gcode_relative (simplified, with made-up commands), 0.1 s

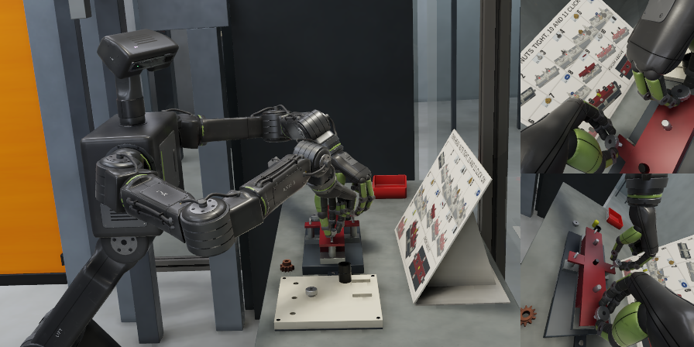R 488 -118 102, 0 0 -100, 44 90 1, 17, tips 16 31 124, 24 64 125, 6 62 125, -10 43 56, -22 41 51. L 540 7 106, 0 0 -100, -90 43 0, 16, tips 14 -30 124, 23 -61 125, 6 -61 125, -10 -43 56, -22 -42 51. Base. Camera 525 -1689 703, -12 95 -28, 99 10 -7

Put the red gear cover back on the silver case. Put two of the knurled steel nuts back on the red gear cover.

T1 G91 G1 X0.1 Y0.0 Z-1.6 A0.0 B0.0 C4.0 S1.6
T2 G91 G1 X0.1 Y0.6 Z-1.5 A-0.1 B-0.1 C4.0 S1.7
